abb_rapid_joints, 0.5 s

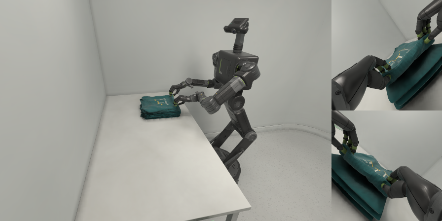R joints -21 23 15 114 68 -34 -43, 403 -301 102, 53 20 -82, 77 28 57, 0, tips 24 47 121, 17 62 126, 4 54 123, -13 52 122, -27 54 110. L joints 55 11 -107 104 -24 -79 98, 404 -106 102, 53 -20 -82, -77 29 -57, 2, tips 17 -45 121, 30 -62 126, 5 -62 126, -13 -58 123, -28 -56 109. Torso joints 389. Base. Camera 743 1194 784, -16 -86 -48, -98 18 0
T_ROB_R: MoveAbsJ [-20.7,22.9,14.9,114.4,67.7,-34.4,-43.3], vmax, fine, tool0;
T_ROB_R: g_MoveTo 0.0;
T_ROB_R: Set_thumb [23.8,47.1,121.1];
T_ROB_R: Set_index [17.4,62.1,126.1];
T_ROB_R: Set_middle [3.6,53.9,123.1];
T_ROB_R: Set_ring [-12.8,51.7,121.9];
T_ROB_R: Set_little [-27.2,53.6,109.5];
T_ROB_L: MoveAbsJ [54.5,11.2,-106.8,103.7,-23.6,-78.5,98.4], vmax, fine, tool0;
T_ROB_L: g_MoveTo 2.2;
T_ROB_L: Set_thumb [17.4,-44.8,121.0];
T_ROB_L: Set_index [29.8,-61.7,125.7];
T_ROB_L: Set_middle [4.5,-62.4,126.1];
T_ROB_L: Set_ring [-12.9,-57.5,122.8];
T_ROB_L: Set_little [-27.7,-56.2,109.1];
Set_torso [388.6];
Set_base [0.0,0.0,0.0];

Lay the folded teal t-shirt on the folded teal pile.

T_ROB_R: MoveAbsJ [-22.9,22.8,14.4,113.0,72.4,-31.6,-48.7], vmax, fine, tool0;
T_ROB_R: Set_thumb [21.3,75.8,102.6];
T_ROB_R: Set_index [19.9,35.1,114.8];
T_ROB_R: Set_middle [4.4,46.9,119.9];
T_ROB_R: Set_ring [-12.8,52.1,121.9];
T_ROB_R: Set_little [-27.2,53.5,109.5];
T_ROB_L: MoveAbsJ [53.1,10.6,-108.9,102.6,-26.0,-79.3,100.6], vmax, fine, tool0;
T_ROB_L: g_MoveTo 0.0;
T_ROB_L: Set_thumb [20.5,-74.4,103.6];
T_ROB_L: Set_index [20.3,-38.9,115.8];
T_ROB_L: Set_middle [4.8,-48.5,119.5];
T_ROB_L: Set_ring [-12.2,-55.3,121.9];
T_ROB_L: Set_little [-27.6,-56.2,109.1];
Set_base [0.0,-0.1,0.0];
